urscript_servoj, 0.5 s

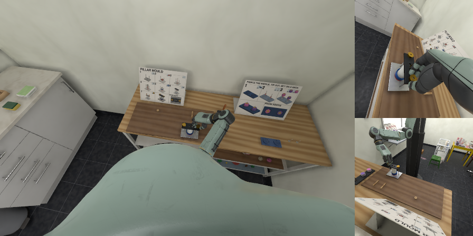R joints 47 15 86 40 -99 -84, 493 -242 147, 3 3 -100, 71 70 4, 20, tips 16 37 148, 31 74 149, 8 77 150, -13 52 68. Torso joints 834. Camera 97 -13 979, 51 -10 -86, -19 -98 0
servoj([0.8116, 0.2549, 1.5039, 0.7003, -1.7252, -1.4638])
rq_move(211)
set_thumb([0.016, 0.037, 0.148])
set_index([0.031, 0.074, 0.149])
set_middle([0.008, 0.077, 0.150])
set_ring([-0.013, 0.052, 0.068])
set_torso([0.834])

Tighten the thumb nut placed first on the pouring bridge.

servoj([0.8101, 0.2535, 1.5064, 0.6998, -1.7221, -1.4589])
rq_move(179)
set_thumb([0.018, 0.029, 0.148])
set_index([0.031, 0.082, 0.149])
set_middle([0.008, 0.083, 0.150])
set_ring([-0.013, 0.051, 0.074])
